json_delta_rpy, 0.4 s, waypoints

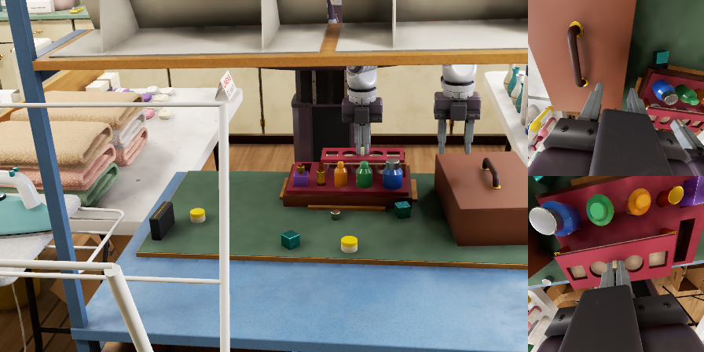R 357 115 111, 0 0 -100, 1 -100 0, 7. L 466 322 158, 0 0 -100, -1 -100 0, 45. Base. Camera 1955 171 750, -90 -17 -40, -16 98 -6

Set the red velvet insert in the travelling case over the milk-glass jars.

{"right": {"position": {"x": -0.5, "y": 0.3, "z": -3.4}, "grip": 0.00}, "left": {"position": {"x": 0.1, "y": -0.1, "z": 0.0}, "rotation": {"roll": 0.0, "pitch": -0.1, "yaw": 0.0}}, "base": {"forward": -0.1, "left": 0.0, "turn_left": 0.0}}
